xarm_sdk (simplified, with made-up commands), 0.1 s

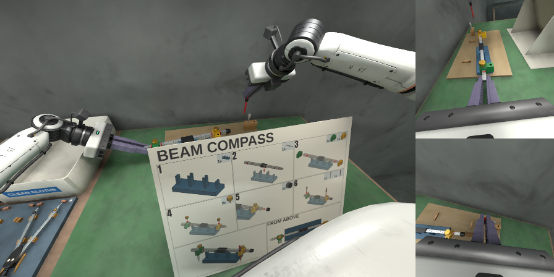R 563 -396 222, 67 -11 -74, -16 -99 0, 6. L 590 25 72, -10 -81 -57, -99 13 0, 10. Base. Head -25 42. Camera 146 -35 463, 68 -31 -67, -42 -91 0
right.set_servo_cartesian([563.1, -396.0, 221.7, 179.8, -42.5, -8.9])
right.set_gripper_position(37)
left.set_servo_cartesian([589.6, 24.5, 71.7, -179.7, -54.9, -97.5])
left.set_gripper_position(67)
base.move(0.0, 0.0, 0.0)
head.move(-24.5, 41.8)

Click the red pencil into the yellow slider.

right.set_servo_cartesian([552.9, -350.3, 220.7, 180.5, -42.6, -26.4])
right.set_gripper_position(0)
left.set_servo_cartesian([589.3, 24.7, 71.7, -179.8, -55.2, -97.7])
left.set_gripper_position(2)
base.move(0.2, -0.1, 0.0)
